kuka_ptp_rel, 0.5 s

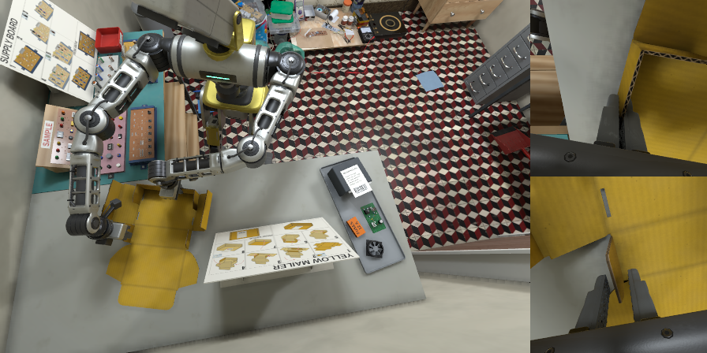R joints 89 23 -108 36 106 -75 10, 622 -278 52, 5 2 -100, -4 100 2, 23. L joints 81 -11 -93 63 83 -84 -13, 429 -128 41, 0 -1 -100, 100 5 0, 3. Torso joints 406. Base. Camera 626 207 935, -32 -2 -95, -14 99 3

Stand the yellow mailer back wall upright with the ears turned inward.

R: PTP_REL {A1 0.14, A2 0.28, A3 -0.09, A4 0.83, A5 -0.16, A6 0.29, A7 0.55}
R: GRIP(12.5)
L: GRIP(0.3)
